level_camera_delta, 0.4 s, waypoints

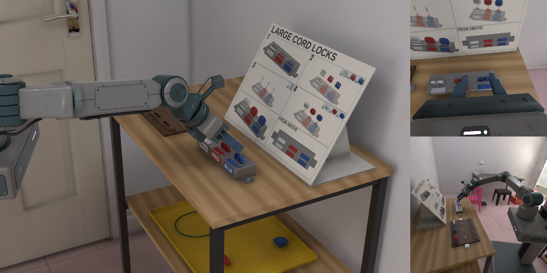R 59 630 1241, 63 71 32, 45 0 -89, 48. Camera 1559, 0 44 90, 100 1 0

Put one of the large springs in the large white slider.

R419488641500500500474
